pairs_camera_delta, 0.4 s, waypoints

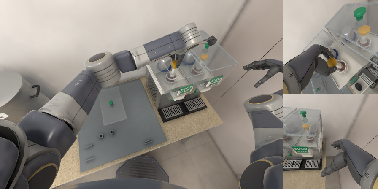R 545 -92 608, -50 46 74, 2 -84 54, 96, tips 15 -12 123, 21 106 124, 4 106 125, -13 107 122, -28 104 102. L 180 -168 641, 6 56 83, 4 83 -56, 31, tips 16 -22 124, 24 -68 126, 5 -69 124, -10 -43 56, -22 -42 51. Base. Head 6 57. Camera 819, 0 -54 -84

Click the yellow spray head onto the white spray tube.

R: position x=+0 y=+0 z=+1 rotation rx=-0.1 ry=+0.0 rz=+0.0 | L: position x=+0 y=+11 z=+16 rotation rx=-0.5 ry=-0.3 rz=+0.1 grip=-15 thumb thumb_x=+5 thumb_y=-43 thumb_z=-19 index index_x=-3 index_y=+25 index_z=-9 middle middle_x=+0 middle_y=+20 middle_z=-8 ring ring_x=+0 ring_y=+0 ring_z=+0 little little_x=+0 little_y=+0 little_z=+0 | base forward=+0 left=+0 turn_left=+0.0
